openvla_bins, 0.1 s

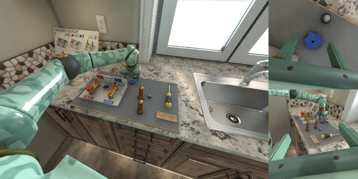R 376 105 188, -77 -39 51, 59 -74 33, 110. L -17 -68 688, 2 53 85, 100 5 -6, 68. Base. Camera 472, 0 -72 -69

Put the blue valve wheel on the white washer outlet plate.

128 128 128 128 128 128 255 128 130 131 128 128 129 157 128 128 128
